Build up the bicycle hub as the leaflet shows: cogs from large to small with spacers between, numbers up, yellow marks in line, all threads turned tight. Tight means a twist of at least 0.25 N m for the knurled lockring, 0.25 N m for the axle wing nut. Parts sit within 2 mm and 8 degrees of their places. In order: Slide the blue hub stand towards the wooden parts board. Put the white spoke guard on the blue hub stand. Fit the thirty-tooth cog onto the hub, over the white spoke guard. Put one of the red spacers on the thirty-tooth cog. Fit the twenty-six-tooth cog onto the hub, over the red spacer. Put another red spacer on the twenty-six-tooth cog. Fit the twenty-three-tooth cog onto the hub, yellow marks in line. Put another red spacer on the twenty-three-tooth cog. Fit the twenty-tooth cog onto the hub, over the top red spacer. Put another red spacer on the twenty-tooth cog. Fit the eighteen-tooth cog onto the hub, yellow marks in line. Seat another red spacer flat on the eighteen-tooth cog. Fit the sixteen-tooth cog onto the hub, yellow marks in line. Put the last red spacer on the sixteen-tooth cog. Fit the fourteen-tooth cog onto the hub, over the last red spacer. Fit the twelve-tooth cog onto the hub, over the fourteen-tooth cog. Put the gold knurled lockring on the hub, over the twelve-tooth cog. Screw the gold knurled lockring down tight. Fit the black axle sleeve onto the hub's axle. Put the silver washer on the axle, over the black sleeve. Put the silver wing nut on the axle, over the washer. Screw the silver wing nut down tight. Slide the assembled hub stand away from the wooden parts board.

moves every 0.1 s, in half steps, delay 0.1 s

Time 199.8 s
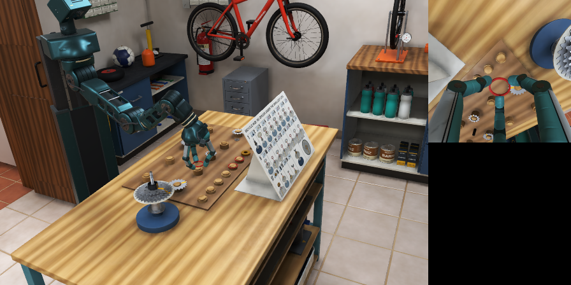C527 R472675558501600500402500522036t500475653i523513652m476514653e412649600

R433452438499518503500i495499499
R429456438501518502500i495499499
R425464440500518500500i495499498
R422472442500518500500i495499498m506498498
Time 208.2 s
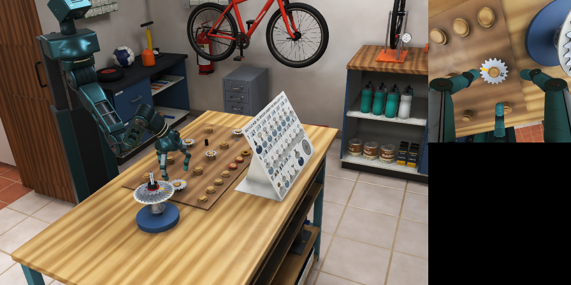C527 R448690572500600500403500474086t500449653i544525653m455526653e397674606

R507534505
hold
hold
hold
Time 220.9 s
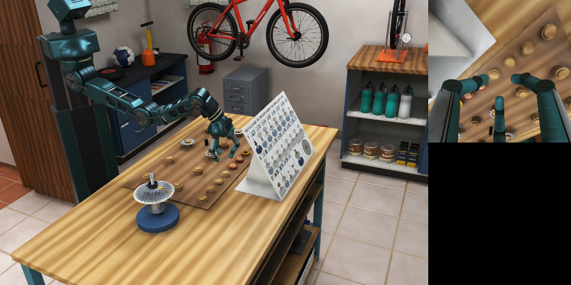C527 R497686591500600500401500514048t500468652i528516653m472516652e423651619

R543542588500492500500
R529544566
R514546540499496498500
R507532517
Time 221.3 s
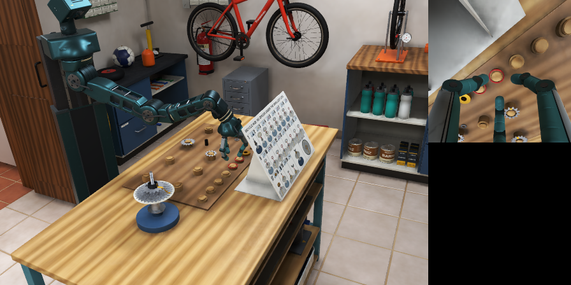C527 R505696607499600500400499510048t500468652i528516653m472516652e427653629

R502510504
hold
hold
hold
hold
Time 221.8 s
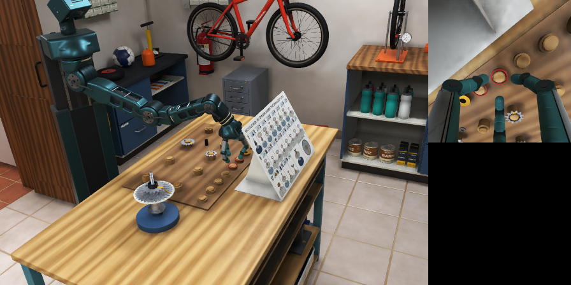C527 R505698608500600499400500509048t500468652i528516653m472516652e426655630

hold
R500514500502502499500
R502528499
R502536499501504502500
R502534499
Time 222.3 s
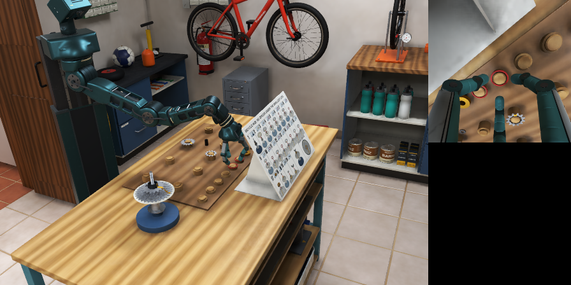C527 R505701608500600500400500510048t500468652i528516653m472516652e426655630

R500528500
R498522501
R500512500499500498500
hold
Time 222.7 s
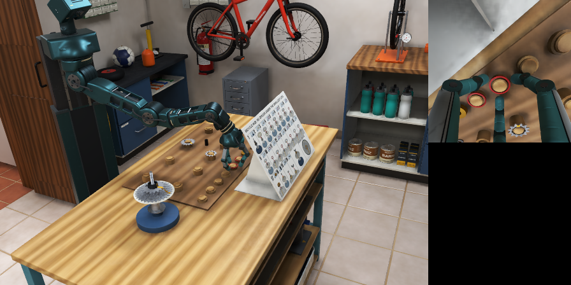C527 R505708608500600500401499511048t500468652i528516653m472516652e426656630

hold
Rt500503500i498499500m502499500
R500500500500498500500t500508500i493496500m507496500
Rt500505500i491495500m509495500
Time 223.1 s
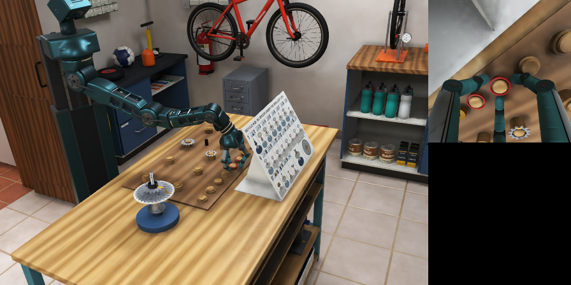C527 R505708608500600500401500511047t500469652i528516653m472516652e425656631

R500498500500498500500t500505500i495497500m504498500
R500498500500498500500t500502499i498499499
Rt500505498i496497497m504498498
hold
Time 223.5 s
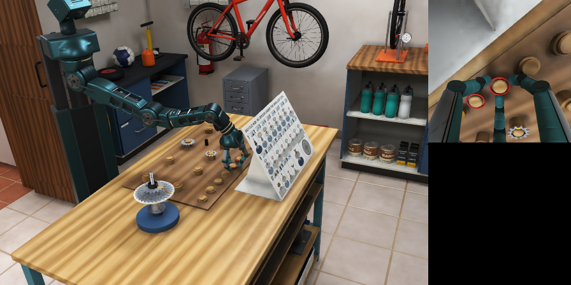C527 R505708608500600500400500509038t500473653i524514653m476514653e425656630

hold
hold
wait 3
R497498499
R497490499
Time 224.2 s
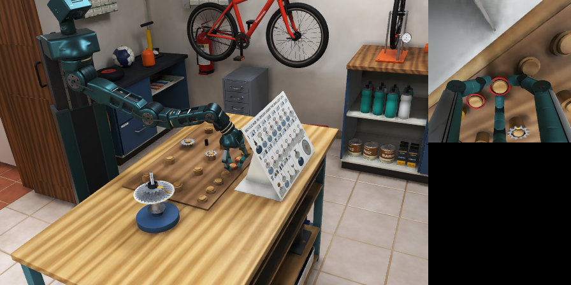C527 R506708608500600500400500509037t500474652i523513652m477513652e425656630

R497478499
R497456490
R490440476500504500500
R477440449500508500500
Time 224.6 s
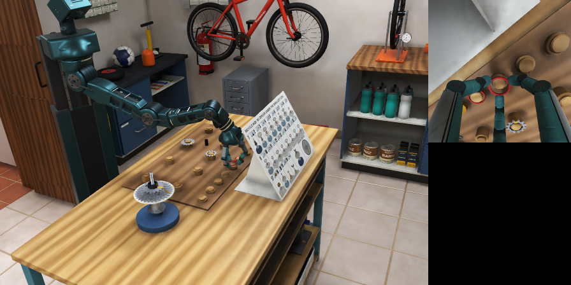C527 R505703608500600500400500509037t500474652i523513652m477513652e425656630

R464450424501512502500
R457456414501512502500
R454456413500512500500
R453456416500512500500
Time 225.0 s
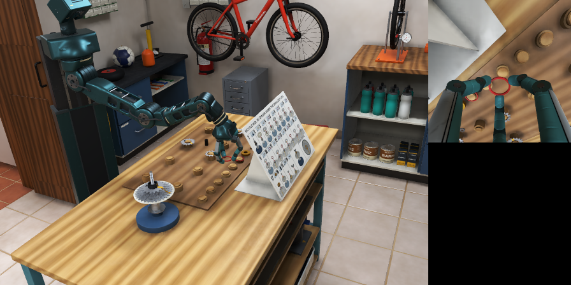C527 R498691593500600500401500517037t500474652i523513652m477513652e423654622

R450456418500514500500
R446456420500514500500
R443458422500514500500i497497499m504497498
R442456425501512502500
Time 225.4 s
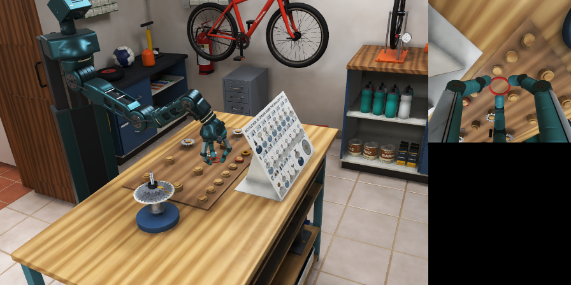C527 R487682575501600500404501526037t500474652i523513652m477513652e419652612

R438456426499512503500
R435454428498514501500
R434456431500514500500
R432458432500514500500i497497499m503497499
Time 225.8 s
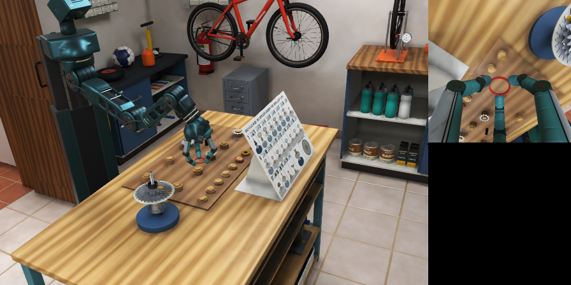C527 R474672559500600500407500536037t500474652i523514652m477513652e414648602

R429462434501514502500i497497499m503497499
R422464435501514502500i497497499m503496499
R419470437500514500500i496497499m504496498
R415478439500514500500i496497499m504496498
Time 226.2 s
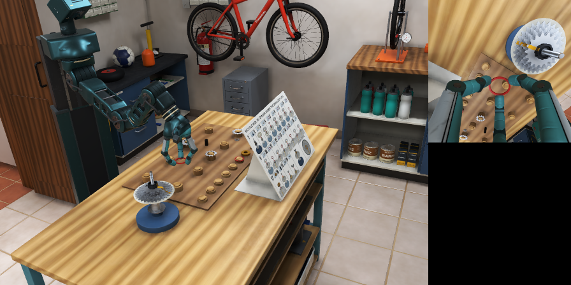C527 R458664545500600500411500545037t500474652i524514652m477513652e406644593

R418484444500514500500i496497499m504496498
R427490453498512501500i496497499m503497499
R443496465499510503500i496497499m503497499
R468500483i496497499m503497499
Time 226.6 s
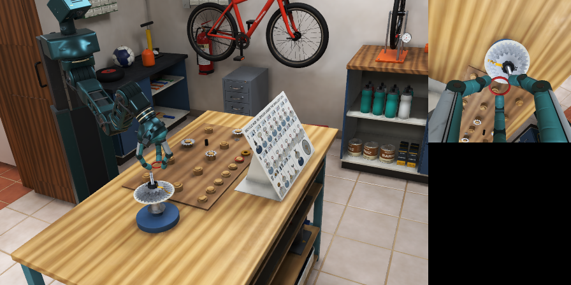C527 R441660533501600500416501554037t500474652i524514653m477513652e397643586

R491500496i497497498m504496498
R500500500500500500500i497497498m504496498
Ri497497498m504496498
R500504500i497497499m503497499
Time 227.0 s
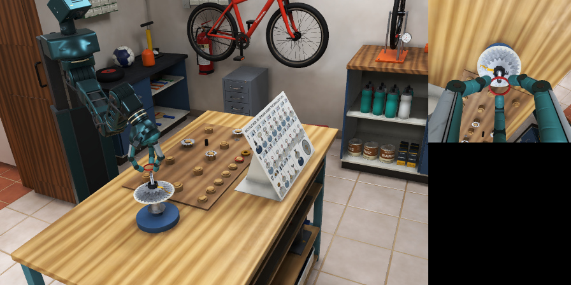C527 R437660530500600500417500556037t500474652i524514652m477513652e395643584

R500522500i497497499m503497499
R500542500i497497499m503497499
R501550502498500501500i496496499m503496499
R501548502i497496499m503496499
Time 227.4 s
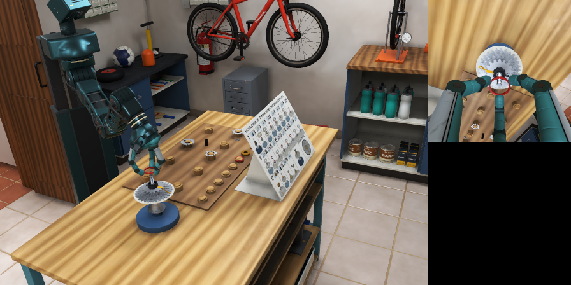C527 R437665530500600500417500556037t500474652i524514652m477513652e395646585

R500542500i497496499m503496498
R500534500i497497499m504496498
R500522500i497497499m504496498
R500510500t500503499i496498498
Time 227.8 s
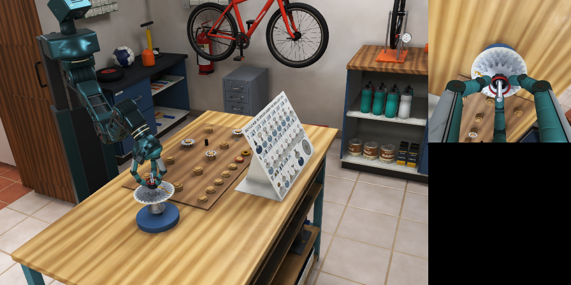C527 R437674530499600500417500556034t500475652i522513652m478513651e394653587

Rt500502500i497498499
Rt500501500i498499499
hold
Rt500502500
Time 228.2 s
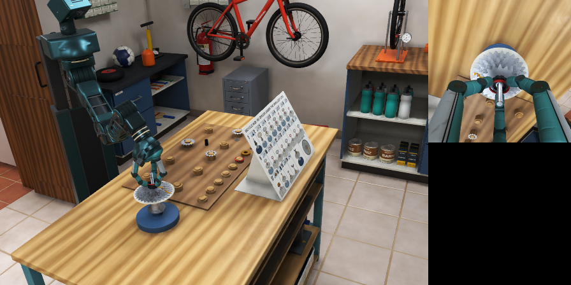C527 R437675530500600499417500556029t500477651i520511651m481511650e393653588

hold
Rt500503499
hold
hold
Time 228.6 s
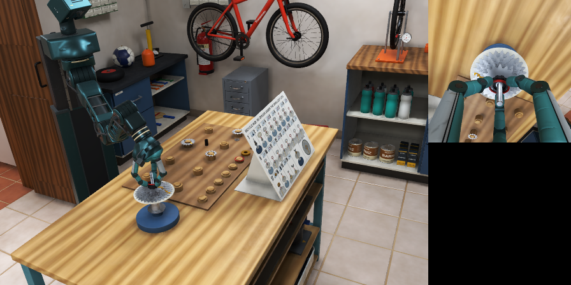C527 R437675530500600499417500556028t500477652i520511651m481511650e393653588

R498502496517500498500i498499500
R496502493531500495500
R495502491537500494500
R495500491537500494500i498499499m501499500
